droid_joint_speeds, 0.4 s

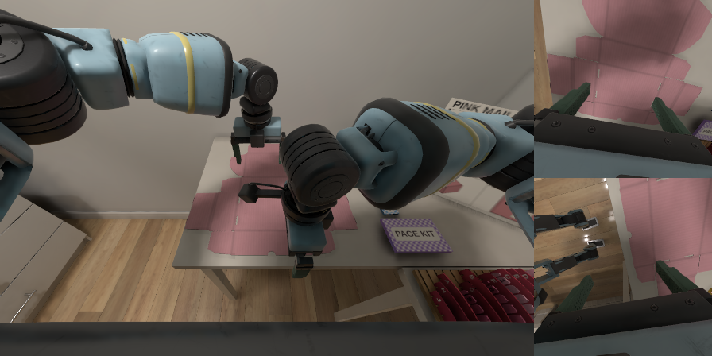R joints 119 24 -86 127 95 -92 13, 336 -55 167, 0 0 -100, 100 1 0, 110. L joints 137 6 -117 71 119 -74 56, 571 20 172, 1 -2 -100, -1 -100 2, 109. Torso joints 411. Base. Head 0 48. Camera 190 0 515, 67 0 -74, 0 -100 0

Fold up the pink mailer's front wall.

[-0.12, -0.02, -0.11, -0.02, -0.16, 0.06, 0.00, 0.53, -0.38, -0.02, -0.22, 0.04, -0.24, 0.44, 0.08, 0.13, 0.002, 0.000, 0.000, 0.000, 0.00, 0.00]
